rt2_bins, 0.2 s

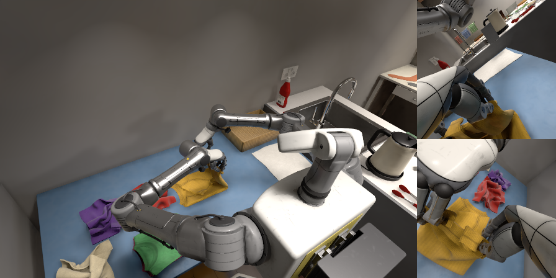R 659 -71 171, -2 -19 -98, 4 98 -19, 1, tips 18 45 133, 25 61 135, 6 62 136, -11 56 132. L 529 -66 174, 0 -21 -98, 5 98 -21, 0, tips 18 -47 132, 25 -63 136, 6 -63 136, -11 -57 132. Base. Camera -120 446 1081, 63 -42 -66, -52 -85 5

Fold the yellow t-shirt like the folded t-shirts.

0 129 147 125 125 128 128 255 128 128 128 128 128 128 128 128 128 128 128 128 129 147 125 125 128 129 255 128 128 128 128 128 128 128 128 128 128 128 128 128 128 128
